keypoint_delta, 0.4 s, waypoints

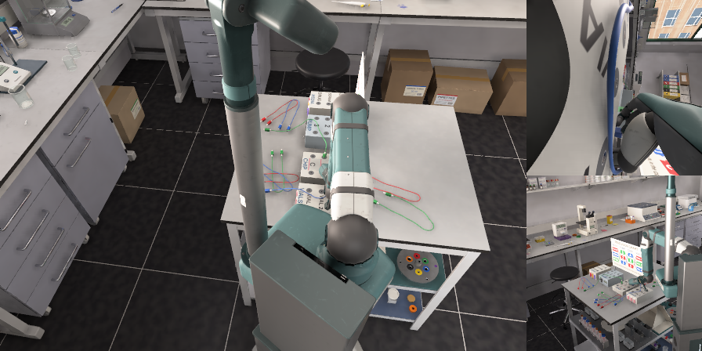R 240 1129 961, 57 65 50, -59 -10 80, 10, tips 17 29 106, 17 65 107, 6 43 74. Base. Camera 1173, -4 76 65, 100 5 0

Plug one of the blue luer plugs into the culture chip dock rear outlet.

R497496497512502484485498519t499482503i498516504m500501502 B500500500
